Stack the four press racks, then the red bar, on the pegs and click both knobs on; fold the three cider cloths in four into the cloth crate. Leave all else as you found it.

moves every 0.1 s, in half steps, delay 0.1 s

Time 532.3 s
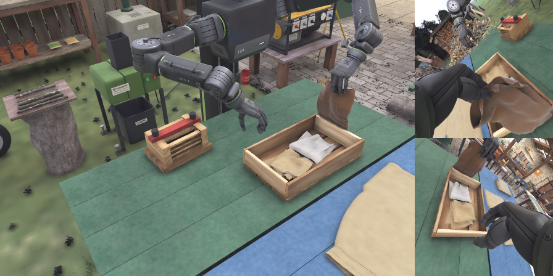C537 R530661469500600500600500503034t512516605i518562605m504563605r490563602l477565592e448613510 L607658512495600497582506556000t513468606i519456606m505458607r489461603l476461592e637591595

L461522476502500496500
L463522476502500496500
L463522478502500494500
L467520480
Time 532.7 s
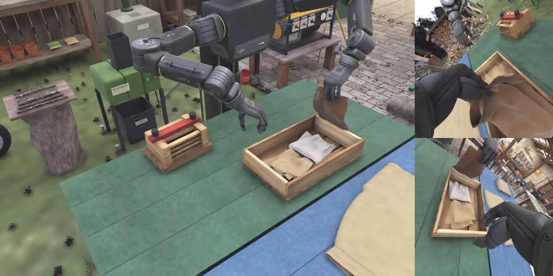C537 R530661469500600500600500503034t512516605i518562605m504563605r490563602l477565592e448613510 L600662508498600499582502557000t513468606i519456606m505458607r489461603l476461592e632592588

L471518485502500496500
L479512489
L484508491e491514484
Le496514490
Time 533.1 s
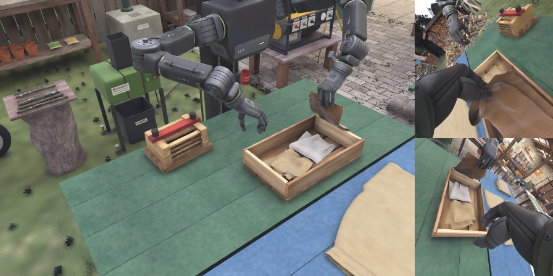C537 R530661469500600500600500503034t512516605i518562605m504563605r490563602l477565592e448613510 L596665505500600500582500557000t513468606i519456606m505458607r489461603l476461592e629594584

L496502500
hold
hold
L500498504
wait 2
